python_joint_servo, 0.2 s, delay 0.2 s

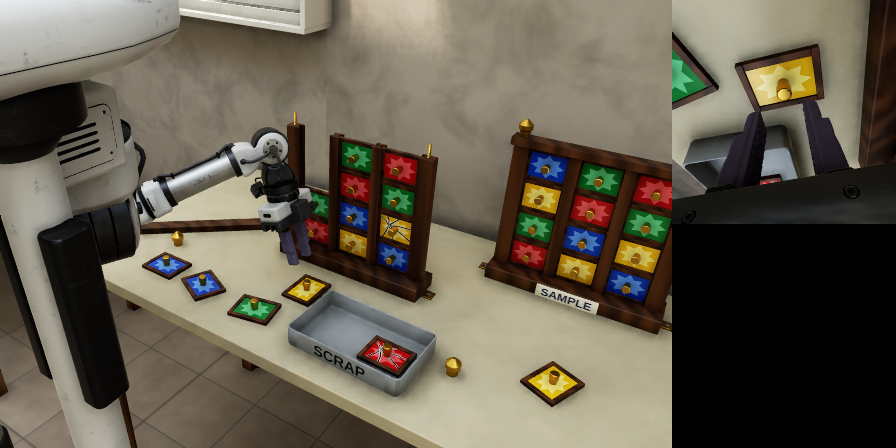R joints -67 59 79 111 -77 -99 50, 690 26 83, 0 -29 -96, 100 -1 0, 31. Torso joints 650. Base. Camera -96 -553 697, 74 46 -49, 54 -84 2
arm.servo_j([-1.161, 1.035, 1.386, 1.939, -1.350, -1.727, 0.872])
arm.gripper.move(0.031)
torso.move(0.650)
base.move(0.000, 0.000, 0.000)

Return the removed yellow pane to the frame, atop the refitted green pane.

arm.servo_j([-1.168, 0.987, 1.443, 1.925, -1.285, -1.687, 0.891])
